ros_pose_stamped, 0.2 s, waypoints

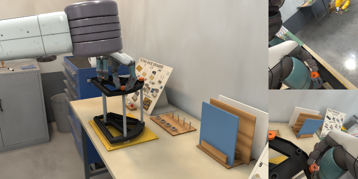R 680 -105 274, 0 0 -100, 65 -76 0, 13, tips 9 40 152, 34 68 153, 10 78 155. L 648 75 275, -1 0 -100, 31 95 -1, 12, tips 31 -42 152, 34 -80 155, 7 -69 152. Base. Camera 330 -981 547, 40 87 -30, 91 -42 -1
right_pose: {position: {x: 0.6805, y: -0.1045, z: 0.2744}, orientation: {x: 0.937, y: 0.349, z: 0.000, w: 0.002}}
right_gripper: {position: 0.0129}
right_thumb: {thumb_x: 0.0091, thumb_y: 0.0400, thumb_z: 0.1515}
right_index: {index_x: 0.0340, index_y: 0.0682, index_z: 0.1526}
right_middle: {middle_x: 0.0095, middle_y: 0.0784, middle_z: 0.1548}
left_pose: {position: {x: 0.6477, y: 0.0752, z: 0.2745}, orientation: {x: -0.159, y: -0.987, z: 0.003, w: 0.004}}
left_gripper: {position: 0.0122}
left_thumb: {thumb_x: 0.0312, thumb_y: -0.0423, thumb_z: 0.1522}
left_index: {index_x: 0.0340, index_y: -0.0802, index_z: 0.1549}
left_middle: {middle_x: 0.0072, middle_y: -0.0695, middle_z: 0.1524}
base: {forward: 0.0000, left: 0.0000, turn_left: 0.000}

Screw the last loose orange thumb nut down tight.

right_pose: {position: {x: 0.6803, y: -0.1057, z: 0.2757}, orientation: {x: 0.939, y: 0.344, z: -0.001, w: 0.002}}
right_gripper: {position: 0.0138}
right_thumb: {thumb_x: 0.0102, thumb_y: 0.0400, thumb_z: 0.1515}
right_index: {index_x: 0.0336, index_y: 0.0696, index_z: 0.1529}
right_middle: {middle_x: 0.0095, middle_y: 0.0791, middle_z: 0.1549}
left_pose: {position: {x: 0.6467, y: 0.0760, z: 0.2751}, orientation: {x: -0.161, y: -0.987, z: 0.000, w: 0.003}}
left_gripper: {position: 0.0126}
left_thumb: {thumb_x: 0.0296, thumb_y: -0.0430, thumb_z: 0.1524}
left_index: {index_x: 0.0336, index_y: -0.0799, index_z: 0.1548}
left_middle: {middle_x: 0.0072, middle_y: -0.0715, middle_z: 0.1524}
